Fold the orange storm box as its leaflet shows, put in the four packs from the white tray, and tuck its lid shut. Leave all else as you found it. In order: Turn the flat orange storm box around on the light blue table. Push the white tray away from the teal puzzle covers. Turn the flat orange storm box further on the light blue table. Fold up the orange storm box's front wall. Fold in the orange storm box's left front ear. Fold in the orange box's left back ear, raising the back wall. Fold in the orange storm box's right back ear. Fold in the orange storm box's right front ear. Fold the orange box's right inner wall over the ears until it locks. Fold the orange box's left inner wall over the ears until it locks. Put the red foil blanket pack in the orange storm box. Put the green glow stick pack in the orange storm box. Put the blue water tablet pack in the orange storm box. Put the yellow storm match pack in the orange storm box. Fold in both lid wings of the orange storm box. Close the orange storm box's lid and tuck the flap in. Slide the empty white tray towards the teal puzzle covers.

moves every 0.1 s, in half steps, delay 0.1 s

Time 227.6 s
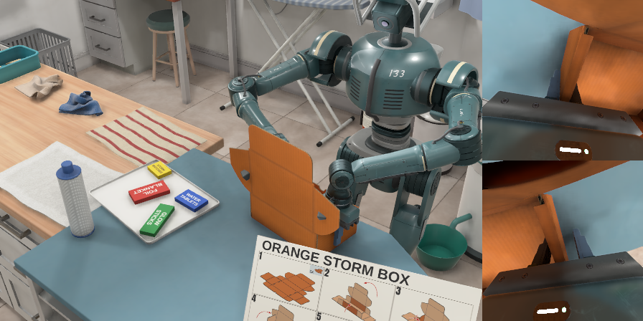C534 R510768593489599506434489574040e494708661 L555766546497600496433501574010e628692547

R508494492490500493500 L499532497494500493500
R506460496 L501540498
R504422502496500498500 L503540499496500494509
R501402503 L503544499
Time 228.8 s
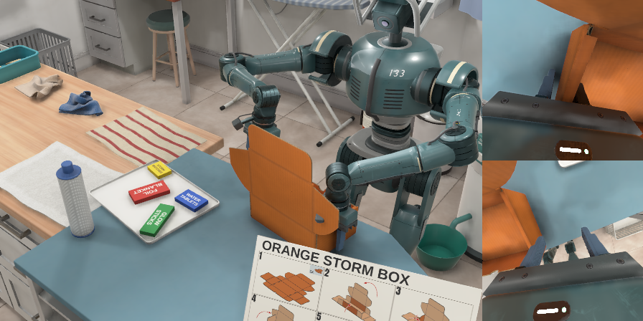C534 R503743615486599495437495578070e486698684 L555769545500600493433506574032e626693548

R419518574492508508500 L513546479483498484500
R410518559493506510500 L512548481486498487500
R399520544493506510500 L509550484491500492500
R391522517493508510500
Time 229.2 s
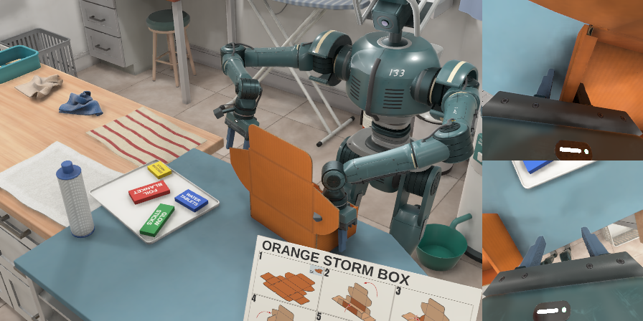C534 R486746631479597490441496581070e486699707 L556769543507599485434516574032e623691549

R389524490493508510500
R389524466493508510500 L507550488496498494500
R391524456492506509500
R392524452492506509500e493506460
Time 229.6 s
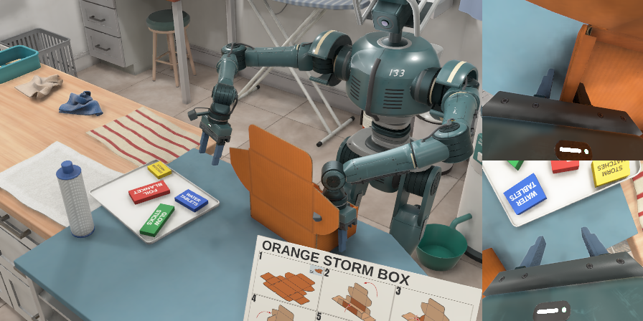C534 R463750629472595486446496584070e487700711 L556769543507599485435516574032e623691549

R390524451492508509500e493504451 L505548489497498497508
R391522449493508512500 L500538496505498504500
R393524450493506510500 L492524503513498510500
R393526450492506509500 L491508505513498510500
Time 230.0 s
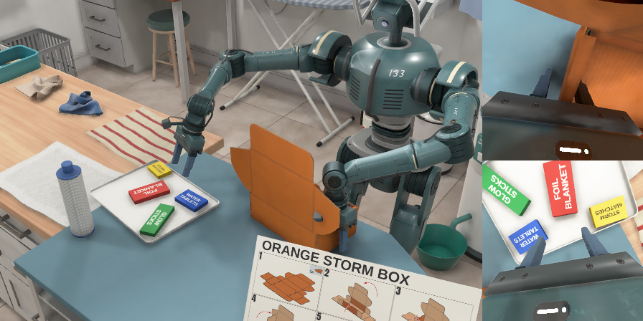C534 R440754621464592482451498587070e486702702 L556769544504599489434511574040e624692549

R398522454492506509500 L492494503508498508500
R414518461493506510500 L493492501502498505500
R433512469494504508500
R462508482496502505500
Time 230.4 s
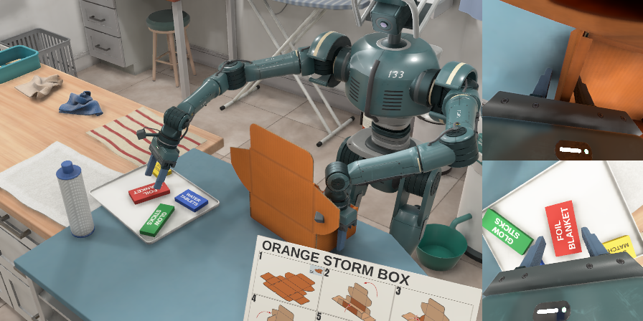C534 R420758613458588480455499589070e486705687 L554768545499600495433504574040e626692548

L501500498500500500500
hold
hold
hold
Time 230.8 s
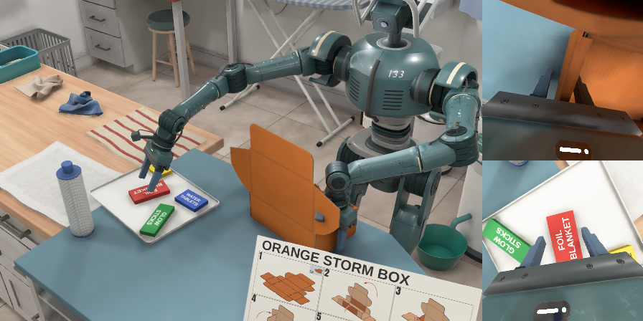C534 R417759611457587478455500589070e487706683 L554768545499600495433503574040e627692548

hold
R502500501 L502502501
R502498501 L503500503
R502498501
hold
